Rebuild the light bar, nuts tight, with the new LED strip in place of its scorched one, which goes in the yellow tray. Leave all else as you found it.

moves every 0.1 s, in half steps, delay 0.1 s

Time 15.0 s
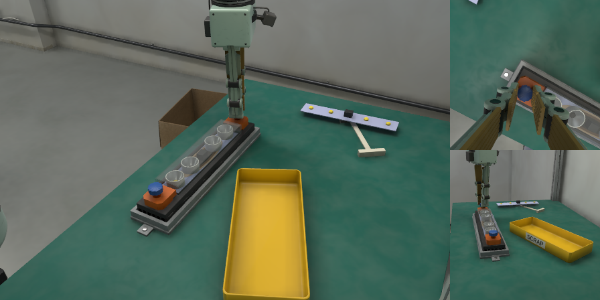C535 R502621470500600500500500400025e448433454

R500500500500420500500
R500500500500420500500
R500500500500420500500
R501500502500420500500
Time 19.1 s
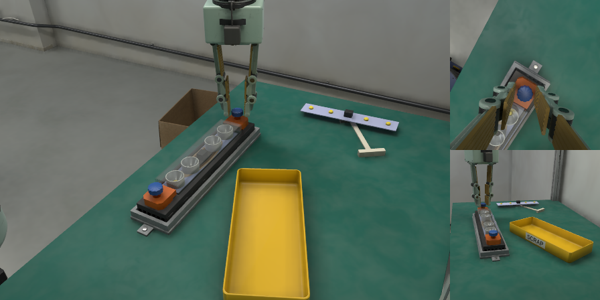C535 R503621470500600500596500472035e448433454

R500500500500580500500
R500500500500580500500
R500500500500580500500
R500500500500580500500
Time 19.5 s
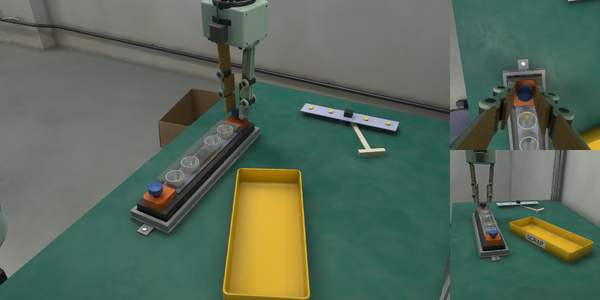C535 R503621470500600500562500422035e448433454

R500500500500580500500
R500500500500582500500
R500500500500580500500
R500500500500580500500
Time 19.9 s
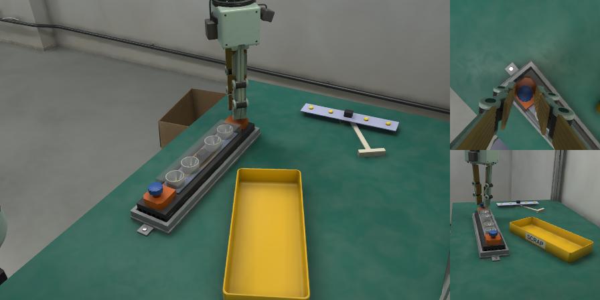C535 R503621470500600500513500401035e448433454

R500500500500580500500
R500500500500580500500
R500500500500580500500
R500500500500580500500
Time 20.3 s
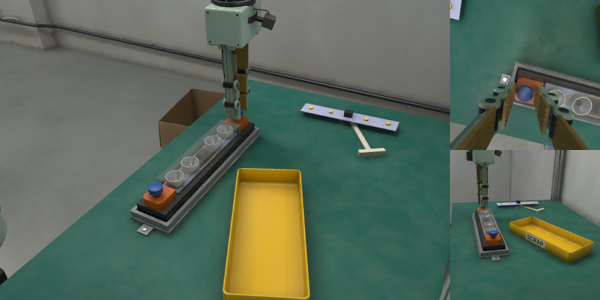C535 R503621470500600500447500415035e448433454

R500500500500580500500
R500500500500582500500
R500500500500580500500
R500500500500580500500
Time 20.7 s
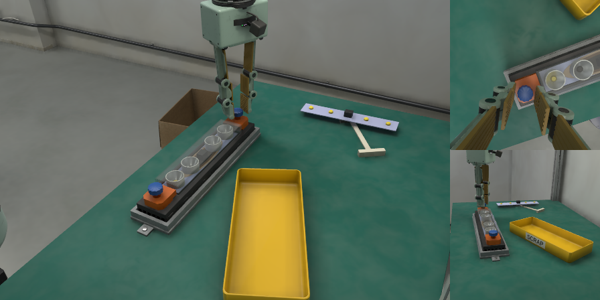C535 R503621470500600500407500462035e448433454

R500500500500580500500
R500500500500580500500
R500500500500574500500
R500500500500546500500
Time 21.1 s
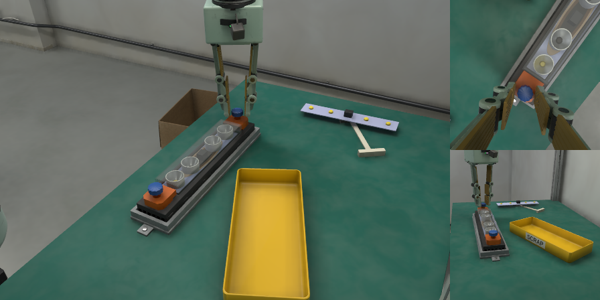C535 R503621470500600500402500521035e448433454

R500500500500516500500
hold
R500500500500498500486
hold
